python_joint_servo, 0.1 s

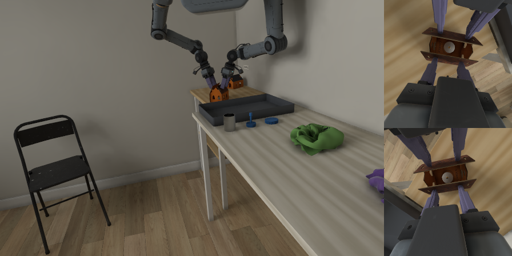R joints 3 9 -32 89 -48 -61 11, 366 -1 106, 12 32 -94, 93 -36 0, 50. L joints 51 28 -90 78 -55 -10 19, 399 79 107, -12 -32 -94, -93 36 0, 50. Torso joints 654. Base. Camera -1348 -54 442, 93 17 -34, 14 -98 -10
right.servo_j([0.050, 0.162, -0.557, 1.557, -0.831, -1.067, 0.200])
right.gripper.move(0.050)
left.servo_j([0.888, 0.489, -1.565, 1.367, -0.967, -0.179, 0.337])
left.gripper.move(0.050)
torso.move(0.654)
base.move(0.000, 0.000, 0.000)

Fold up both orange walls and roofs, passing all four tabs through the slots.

right.servo_j([0.054, 0.165, -0.571, 1.544, -0.804, -1.042, 0.186])
left.servo_j([0.880, 0.482, -1.565, 1.357, -0.958, -0.172, 0.332])
